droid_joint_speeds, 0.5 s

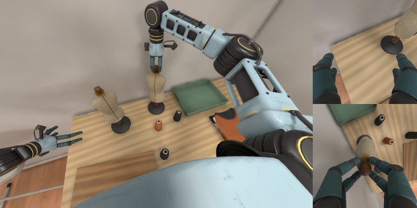R joints 94 29 -81 69 90 -101 -120, 572 -174 387, 0 0 -100, -94 35 0, 16, tips 18 -16 131, 19 16 131, -19 16 131, -19 -16 131. L joints -25 104 -21 113 35 4 136, 451 361 187, 61 -36 -71, -50 -86 0, 112, tips 19 73 127, 19 -73 127, -19 -73 127, -19 73 127. Torso joints 800. Base. Head -19 55. Camera 122 -22 729, 54 -18 -82, -32 -95 0

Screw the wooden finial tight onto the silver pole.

[0.00, 0.00, 0.00, -0.01, 0.01, 0.00, -1.05, 0.85, 0.000, 0.000, 0.000, 0.000, 0.000, 0.000, 0.000, 0.000, 0.000, 0.000, 0.000, 0.000, 0.00, 0.00, 0.00, 0.00, 0.00, 0.00, 0.00, 0.00, 0.000, 0.000, 0.000, 0.000, 0.000, 0.000, 0.000, 0.000, 0.000, 0.000, 0.000, 0.000, 0.000, 0.000, 0.000, 0.000, 0.00, 0.00]
